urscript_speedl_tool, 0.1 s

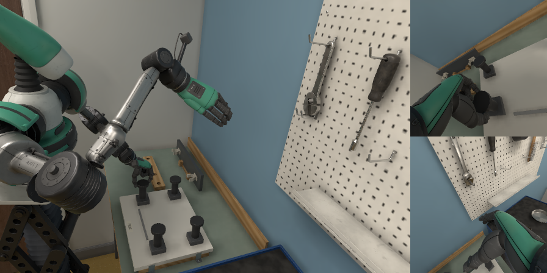R 48 277 775, 25 67 70, 89 13 -44, 96, tips 15 -12 123, 21 106 124, 4 106 125, -13 107 122, -28 104 102. L -193 746 1016, -1 100 0, -76 -1 -65, 33, tips 16 -13 124, 15 -78 125, 6 -43 74, -10 -40 66, -21 -39 60. Base. Camera 852, 5 44 90, 99 -11 0

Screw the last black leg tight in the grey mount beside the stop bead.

speedl(in_tool([0.000, 0.000, 0.000, 0.00, 0.00, 0.00]), a=5) # right
rq_move(0) # right
set_thumb([0.000, 0.000, 0.000]) # right
set_index([0.000, 0.000, 0.000]) # right
set_middle([0.000, 0.000, 0.000]) # right
set_ring([0.000, 0.000, 0.000]) # right
set_little([0.000, 0.000, 0.000]) # right
speedl(in_tool([0.006, -0.009, -0.004, 0.01, -0.03, 1.72]), a=5) # left
rq_move(211) # left
set_thumb([0.005, -0.039, -0.006]) # left
set_index([0.006, 0.039, -0.012]) # left
set_middle([0.000, 0.000, 0.000]) # left
set_ring([0.000, 0.000, 0.000]) # left
set_little([0.000, 0.000, 0.000]) # left
set_base([0.000, 0.000, 0.00])
